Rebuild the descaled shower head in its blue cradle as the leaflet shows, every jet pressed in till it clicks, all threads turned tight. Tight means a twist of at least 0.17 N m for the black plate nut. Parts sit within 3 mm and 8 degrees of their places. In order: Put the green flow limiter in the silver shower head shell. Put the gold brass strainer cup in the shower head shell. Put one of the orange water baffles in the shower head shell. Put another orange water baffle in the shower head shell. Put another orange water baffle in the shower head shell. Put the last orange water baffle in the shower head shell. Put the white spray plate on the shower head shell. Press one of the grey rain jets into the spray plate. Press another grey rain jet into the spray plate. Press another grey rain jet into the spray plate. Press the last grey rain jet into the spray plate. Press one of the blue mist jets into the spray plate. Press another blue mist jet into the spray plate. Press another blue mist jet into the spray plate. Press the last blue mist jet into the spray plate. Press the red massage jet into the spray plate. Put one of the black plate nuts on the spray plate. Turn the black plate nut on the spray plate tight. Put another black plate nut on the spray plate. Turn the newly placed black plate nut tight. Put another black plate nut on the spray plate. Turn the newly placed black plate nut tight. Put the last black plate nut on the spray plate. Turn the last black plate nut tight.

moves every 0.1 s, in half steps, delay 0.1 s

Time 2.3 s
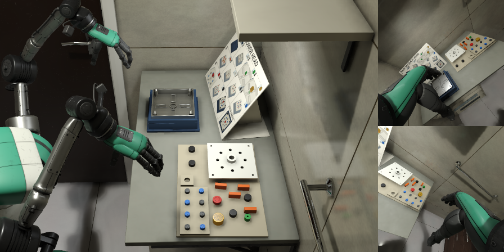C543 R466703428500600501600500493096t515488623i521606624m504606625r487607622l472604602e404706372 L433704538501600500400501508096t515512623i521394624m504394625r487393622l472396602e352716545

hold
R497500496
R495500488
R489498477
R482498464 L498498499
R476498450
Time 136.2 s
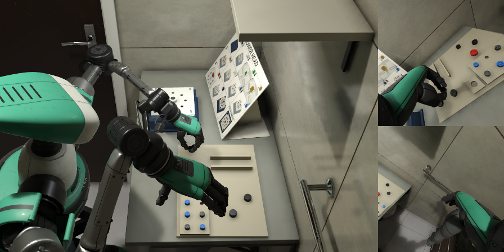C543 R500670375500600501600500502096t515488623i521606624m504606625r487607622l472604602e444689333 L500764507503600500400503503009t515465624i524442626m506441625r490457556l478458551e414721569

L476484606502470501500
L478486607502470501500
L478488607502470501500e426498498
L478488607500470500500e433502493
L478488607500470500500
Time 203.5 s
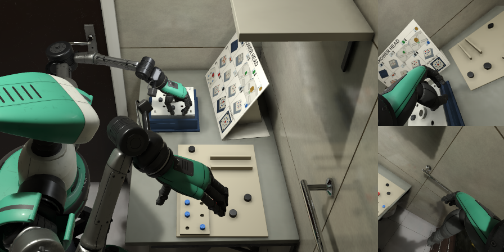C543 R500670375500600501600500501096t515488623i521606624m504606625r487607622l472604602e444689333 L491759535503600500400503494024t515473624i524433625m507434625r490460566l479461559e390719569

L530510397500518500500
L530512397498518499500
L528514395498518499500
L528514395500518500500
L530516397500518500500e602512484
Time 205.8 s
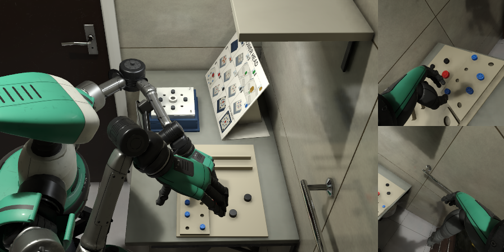C543 R500670375500600501600500502096t515488623i521606624m504606625r487607622l472604602e444689333 L510776469502600499406503533024t515473624i524433625m507434625r490460566l479461559e448728555

L497514500
L498520499
L500522500
L500520500
L500514500
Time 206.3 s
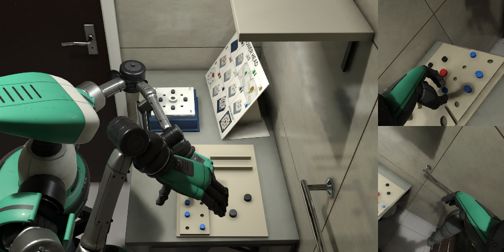C543 R500670375500600501600500501096t515488623i521606624m504606625r487607622l472604602e444689333 L510781469502600499406503533024t515473624i524433625m507434625r490460566l479461559e448730555

L500508500
L500504500
hold
hold
Lt500496500i500504500m500504500
L499498502500502500500
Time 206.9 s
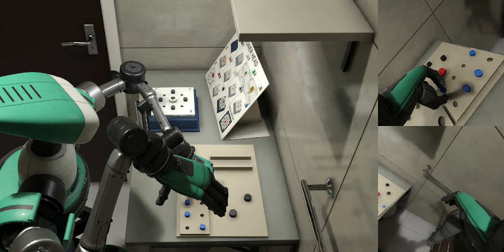C543 R500670375500600501600500502096t515488623i521606624m504606625r487607622l472604602e444689333 L510782469502600499406503533023t515473624i524434625m507435625r490460566l479461559e448731555

L499498502500500500500i500504500m500504500
Lt500496500i500505500m500504500
Lt500496500m500504500
L500500500500502500500t500496500i500505500m499500500
L500500500500500500500t500498500i500501500
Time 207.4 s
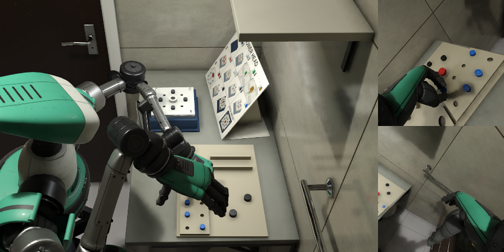C543 R500670375500600501600500501096t515488623i521606624m504606625r487607622l472604602e444689333 L510782469502600499406503534012t515467624i524440626m507439625r490460566l479461559e448731555

Lt501496499i500502499m500503499
Lt501492497i499505498m500505498r500500497l501500498
L500498500501502498500t501495498i499503499m500504499
Lt501494498i499504499r500500497l501500497
L500496500500500500500t501493498m500504499r500500497
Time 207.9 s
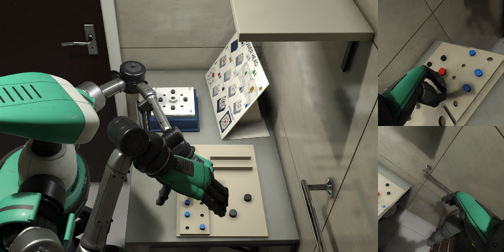C543 R500670375500600501600500501096t515488623i521606624m504606625r487607622l472604602e444689333 L510782469503600499406503534011t515466624i524441625m506440625r490460563l479461557e448731555

L500486500t501492498r500500497l500500498
L499476502500498500500i499505498r500500497l500500498
L497466510500494500500t501491497r500500497l500499498
L492458522500488500500m500504498l501499498
L486460541500478500500
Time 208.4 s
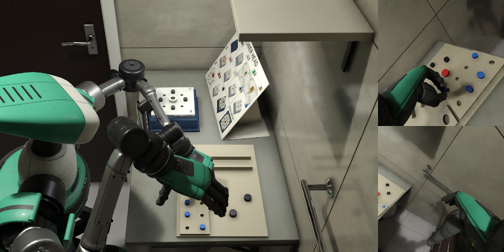C543 R500670375500600501600500502096t515488623i521606624m504606625r487607622l472604602e444689333 L510775471503600499405503530010t515466624i524441625m506441625r491460559l479460554e447728556

L482470558500468500500t501492498r500499498l500499498
L478476566500464500500e460482526
L478480566502464501500t501489497i499506498m499505498e460482526
L478484566502464501500t501487496m499506498r499499499l500499499e461486522
L480486564502464501500i499507498
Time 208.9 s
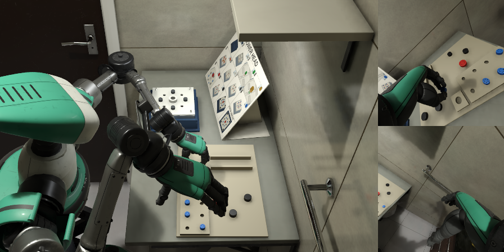C543 R500670375500600501600500502096t515488623i521606624m504606625r487607622l472604602e444689333 L504769488503600500400503498009t515465624i524441625m506441625r490459557l479459552e436724563

L480486564500464500500r499498499
L480486564500464500500
L478488566502464501500t501490497i499506498m500505498
L478488566502464501500t501488497
L480488564502464501500t501487496m500506497
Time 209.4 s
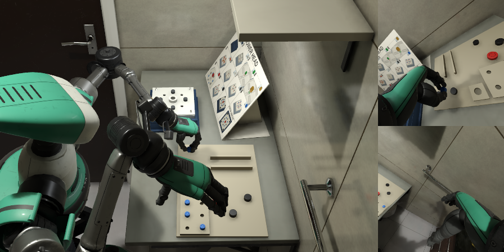C543 R500670375500600501600500502096t515488623i521606624m504606625r487607622l472604602e444689334 L499766505503600501406503465009t515465624i524442625m506441625r490458556l478458551e425723567

L480488564502464501500
L480488564500464500500i498507498
L480490564500464500500t501492497i499504498m500504498
L478492566502464501500
L478490566502464501500
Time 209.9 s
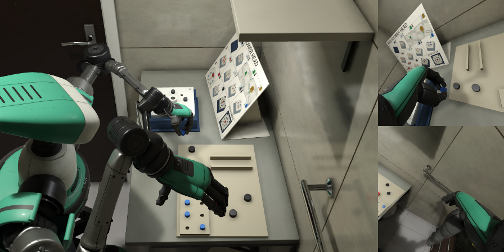C543 R500670375500600501600500502096t515488623i521606624m504606625r487607622l472604602e444689333 L493763523502600501423503436009t515466624i524441625m506441625r490458556l478458551e415721569

L481490565502464501500i499505499m500504499
L481492565502464501500
L478492566500464500500
L478492566500466500500
L478492566502464501500
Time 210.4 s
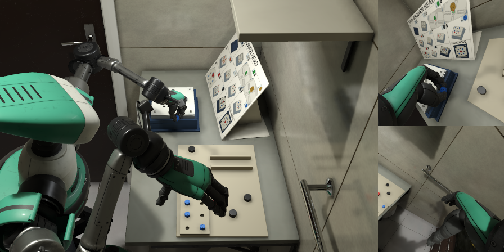C543 R500670375500600501600500502096t515488623i521606624m504606625r487607622l472604602e444689333 L488761540501600502448502415009t515465624i524441625m506441625r490458556l478458551e406720570

L480492564502464501500
L480492564503464500500
L480494564503464500500
L480496564500464500500
L478496566500464500500
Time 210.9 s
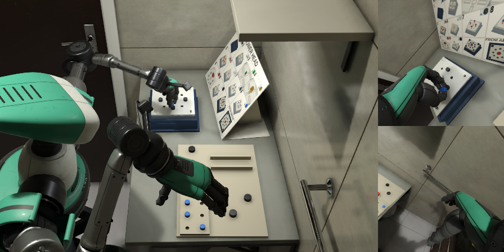C543 R500670375500600501600500501096t515488623i521606624m504606625r487607622l472604602e444689333 L482759558500600502479502402009t515465624i524441625m506441625r490458556l478458551e400719570

L478496566502464501500
L480498564502464501500
L481502563500466500500e490508502
L480506561501468498500
L483512551503472500500
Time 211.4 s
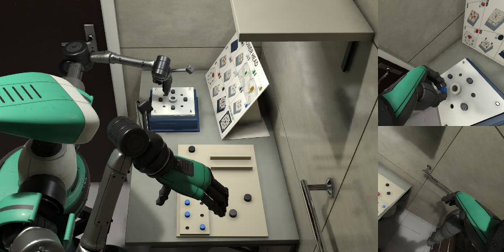C543 R500670375500600501600500502096t515488623i521606624m504606625r487607622l472604602e444689333 L477759575500600502511502401009t515465624i524441625m506441625r490458556l478458551e397720570

L486520535502480501500
L496514517500490500500
hold
Lt500492498m500505498
hold
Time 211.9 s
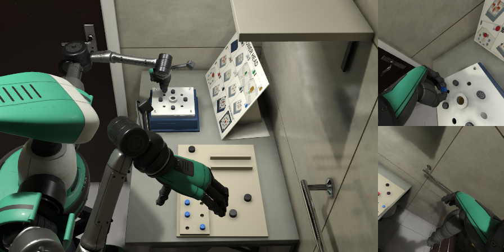C543 R500670375500600501600500501096t515488623i521606624m504606625r487607622l472604602e444689333 L475762580499600502520502402010t515466624i524441625m506441625r490458556l478458551e397720570

L498500499
L500506500
L500512500
hold
L500502500
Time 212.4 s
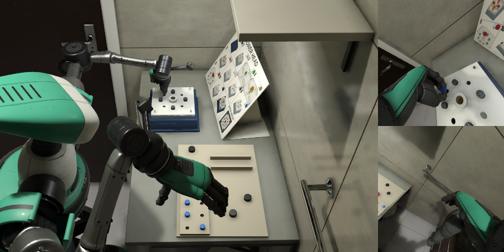C543 R500670375500600501600500501096t515488623i521606624m504606625r487607622l472604602e444689333 L475764580499600502520503402010t515466624i524442625m506441625r490458556l478458551e397720570

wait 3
L500500500
hold
hold
L499504502t501489497i499505498m500505497
L500510503
L499510502i499506498m500506497
L500508500t501488497
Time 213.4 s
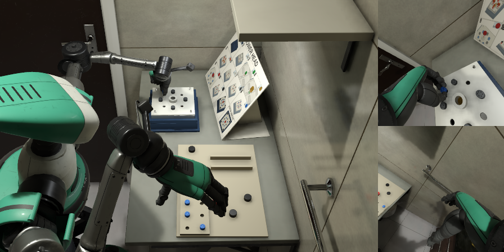C543 R500670375500600501600500502096t515488623i521606624m504606625r487607622l472604602e444689333 L475766580499600502520503402009t515466624i524442625m507441625r490458556l478458551e397720570

L500506500
L500504500
Lt501487496
Lt501486495i498507498m499507497
Lt501484494i498508497m499508497
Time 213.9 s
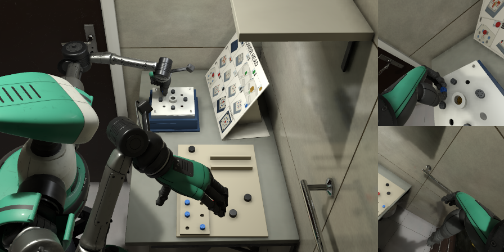C543 R500670375500600501600500502096t515488623i521606624m504606625r487607622l472604602e444689333 L475766580499600503520503402009t515465624i524442625m506441625r490458556l478458551e397720570

Lt502483494
Lt502480492i498510496m500510495
L497506500t504471487i497515494m499515493
L497510500t504469486m499516492
L497514500i497516493
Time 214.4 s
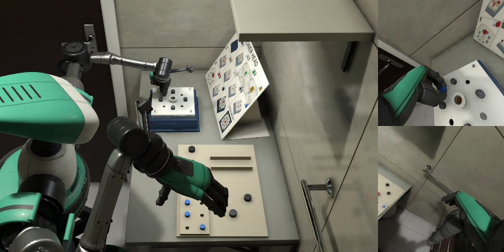C543 R500670375500600501600500501096t515488623i521606624m504606625r487607622l472604602e444689333 L475767580500600503520503402007t515464624i524442625m505442625r490458556l478458551e397720570

L497520500
L496526502
L496530502
L497532503
L496534505
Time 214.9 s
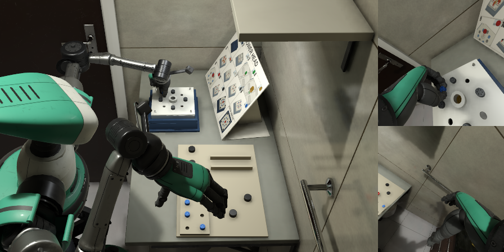C543 R500670374500600501600500501096t515488623i521606624m504606625r487607622l472604602e444689333 L475768580501600504520503402006t515464624i526444624m506443624r490458556l478458551e396720570

hold
L496530505
L498524506
L499518504i495514494m500515493
L499516504
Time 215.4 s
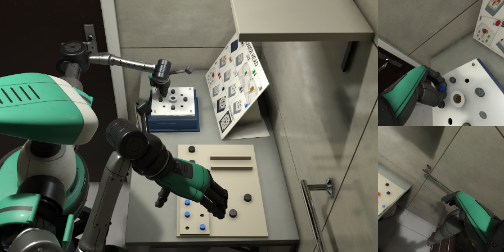C543 R500670374500600501600500501096t515488623i521606624m504606625r487607622l472604602e444689333 L475768580501600503520502402006t515464623i526444624m506442625r490458556l478458551e396720570

hold
Lt503472487i496513495m498514493
Lt503473488
Lt502480492i497510496m498510495
L499510502t501493498i499504499m500504499
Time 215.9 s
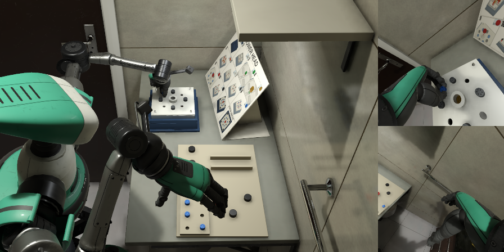C543 R500670374500600501600500501096t515488623i521606624m504606625r487607622l472604602e444689333 L475768580500600503520503402007t515464623i525443625m507441625r490458556l478458551e396720570

L499506502500502503500t501501500i501500500m501500500
L497502500t500501500i500499500m501499500
L498500499499498502500t500501500i500498500m501498500
L500500500500498500500t500502500i500497500m501497500
L500496500500502500500t500505500i500495500m501494500r500501501l500501501
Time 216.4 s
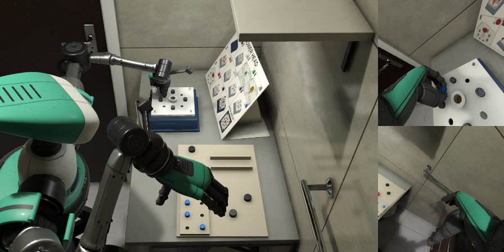C543 R500670375500600501600500502096t515488623i521606624m504606625r487607622l472604602e444689333 L475768580499600503520503402013t515467624i525440625m508439625r490458556l478458551e396720570

L500486500500502500500t500506500i499494500m500494500r500503503l500500503
L500478500500498500500i499496500m499497500r500502506l500501503
L502482501t500502500l501502506
L503488503i499500500m499501500
Lr500500502l500500503
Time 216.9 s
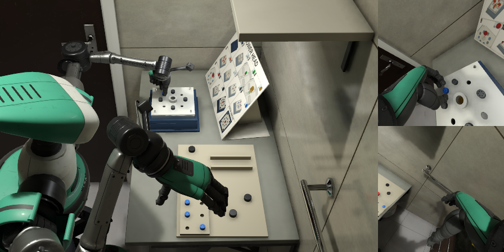C543 R500670375500600501600500502096t515488623i521606624m504606625r487607622l472604602e444688333 L475764580499600503520503402023t515472624i524435625m507434625r490460562l479461557e397720570

Lr500500502l500500502
L499500502r500500502
Lr500500502
Lt500499500i500502500m500502500r500500502
Lt500497500i500504500m500505500
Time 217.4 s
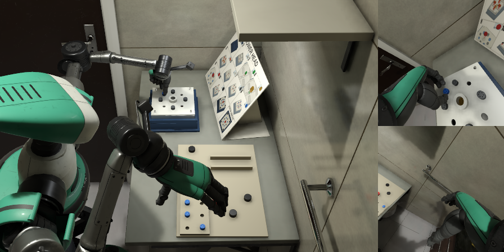C543 R500670375500600501600500502096t515488623i521606624m504606625r487607622l472604602e444689333 L475764580499600503520503402022t515472624i524435625m507435625r490460565l478461559e397719570

L500502500500502500500i500504500
Lt500497500i500504500m500505500
L498502499500500500500t500497500i500504500m500505500
Li500504500m500505500
Lt499497501i500505500m500505500
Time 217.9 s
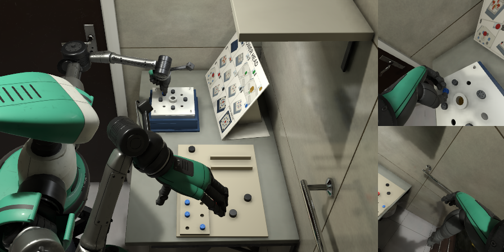C543 R500670375500600501600500501096t515488623i521606624m504606625r487607622l472604602e444689333 L475764580499600503520503402011t516468624i524442625m507443625r490460566l478461559e396719570

L500500500t499497501i500505500m500505500
L500502500t500496500i500505500m500505500
L500508500t500494500i500505500
L499512502t500494500
L497518503t500495500
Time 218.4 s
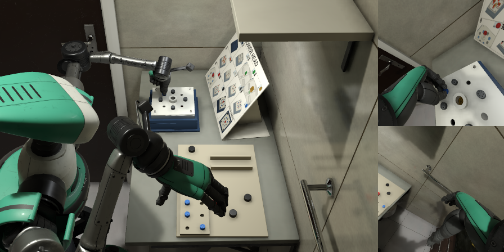C543 R500670375500600501600500502096t515488623i521606624m504606625r487607622l472604602e444688333 L475765580499600503520503402000t515462625i524449626m507450625r490460566l478461559e396719570

L497524503t500498499
L497526503t501492497i499503499m500502500r500500499
L497528503t501488496i499504498m499504499r500500497l501500497
Lt501486496i498505498m499504499
Lr500500497
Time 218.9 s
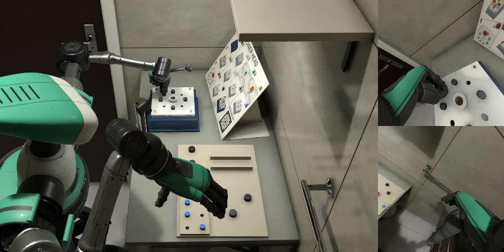C543 R500670374500600501600500501096t515488623i521606624m504606625r487607622l472604602e444689333 L475766580501600503520503402000t515461624i524450625m506453623r490460563l479461557e396719570

Lr500500497l501500498
Li499506498m500503500l501500498
Lr500500498l500500498
L497518503t501494497i500501499m500498500r500499500l501500500
L499510502t500504499i501490501m501488502r500500503l500500503
L500502500499498502500t500512500i500485500m501482502r500500504
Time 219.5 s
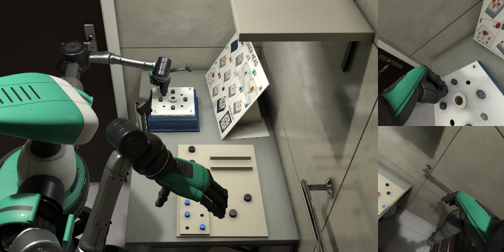C543 R500670374500600501600500501096t515488623i521606624m504606625r487607622l472604602e444689333 L475766580500600503520503402000t515460624i524449625m506450623r490460561l479461555e396719570

L500492500t500513501i500485501m500482503r500500504
L500482500500500500500t500513501i499487500m500484502l500500502
L501476496500502500500t500505500i500495500m500494501
L510474479500510500500t500501500i500499500m500500499r500500501l500500502
L518474460500520500500t500499500m500503500
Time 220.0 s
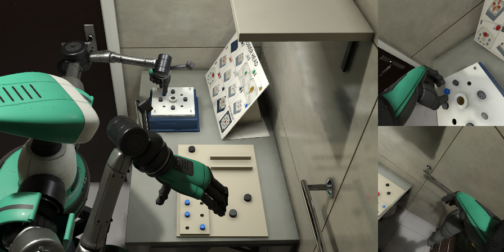C543 R500670375500600501600500502096t515488623i521606624m504606625r487607622l472604602e444688333 L476762579500600502517502402027t515474624i524433625m506431625r490460566l479461559e397719570

L527482444500528500500i500501500
L531490432500532500500t500499500
L534496426500536500500
L532498425500536500500
L532500425499536502500
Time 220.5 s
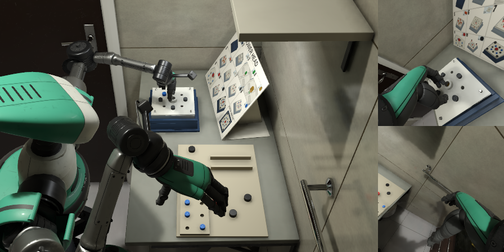C543 R500670375500600501600500501096t515488623i521606624m504606625r487607622l472604602e444689333 L484759561500600503488503401024t515473624i524433625m506434625r490460566l479461560e403720570

L531502426499536502500
L529504425498536499500
L528504427498536499500
L526502425498536499500
L526502425500536500500
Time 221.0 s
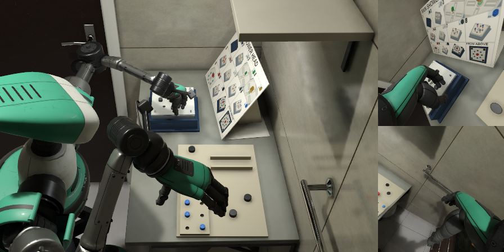C543 R500670375500600501600500501096t515488623i521606624m504606625r487607622l472604602e444689333 L491759541501600503456503410024t515473624i524433625m506434625r490460566l479461560e413721570

L524504426500536500500
L522506427499538502500
L521506426497538500500e535498493
L518506426498536499500
L515504426498536499500
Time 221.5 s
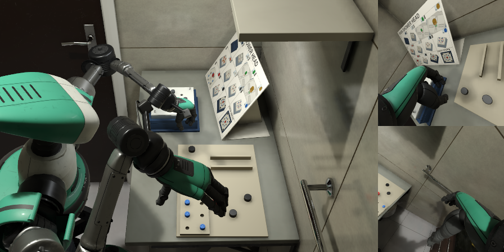C543 R500670375500600501600500501096t515488623i521606624m504606625r487607622l472604602e444689333 L498761521502600502428503430024t515473624i524433625m506434625r490460566l479461560e423721568

L514508425500536500500
L512506427500536500500
L510506427498536499500
L510506427498536499500
L507508427498536499500
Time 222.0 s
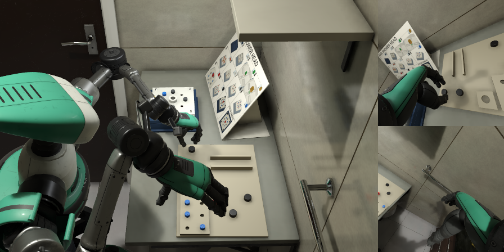C543 R500670375500600501600500501096t515488623i521606624m504606625r487607622l472604602e444689333 L501763501502600502409503458024t515473624i524433625m506434625r490460566l479461560e433723564

L505508426499536502500e535500483
L502508426499536502500e537498481
L501508425498536499500e535500480
L498510425498536499500
L500506426498536499500
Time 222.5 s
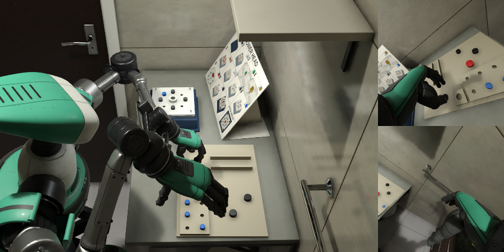C543 R500670375500600501600500501096t515488623i521606624m504606625r487607622l472604602e444688333 L501765481503600501401503490024t515473624i524433625m506434625r490460566l479461560e444724558

L497510426500536500500
L494512427499536502500
L494512427497536500500
L494512427498536499500
L492514425498536499500e534504469
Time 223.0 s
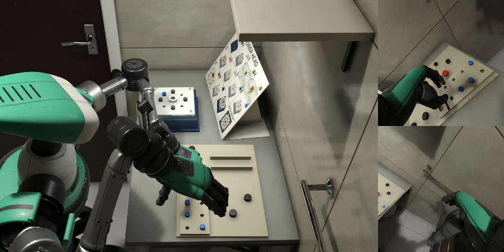C543 R500670375500600501600500501096t515488623i521606624m504606625r487607622l472604602e444688333 L500768462502600500403502524024t515473624i524433625m506434625r490460566l479461560e453727551

L491518430500536500500
L492520435500532500500
L494524448498526499500
L496526465497518500500
L497524482
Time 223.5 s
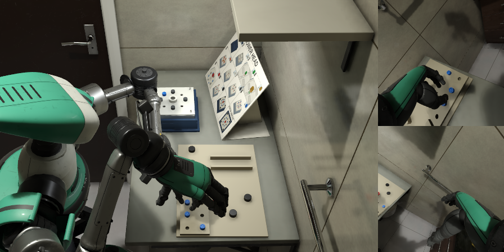C543 R500670375500600501600500501096t515488623i521606624m504606625r487607622l472604602e444689333 L499774446502600499413502548024t515473624i524433625m506434625r490460566l479461560e460729543

L500516494500502500500
L498510499
hold
hold
hold
hold
